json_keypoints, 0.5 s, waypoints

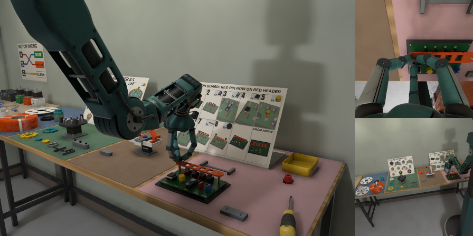R 541 114 71, 0 0 -100, -43 -90 0, 16, tips 0 -16 152, 14 8 152, -15 9 152. Base. Camera -104 -471 414, 72 66 -24, 67 -74 -2
{"arm": {"points": [541.3, 113.9, 191.1, 549.1, 130.5, 71.2, 533.6, 97.6, 71.1], "thumb": [0.0, -16.0, 151.9], "index": [13.6, 7.8, 152.0], "middle": [-15.4, 8.9, 152.3]}, "base": [0.0, 0.0, 0.000]}

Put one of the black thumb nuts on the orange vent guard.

{"arm": {"points": [541.7, 113.7, 185.7, 546.3, 123.9, 65.7, 537.1, 104.4, 65.6], "thumb": [0.0, -6.3, 147.1], "index": [0.2, 0.5, 144.2], "middle": [-1.3, 0.9, 144.5]}, "base": [0.1, 0.0, 0.000]}
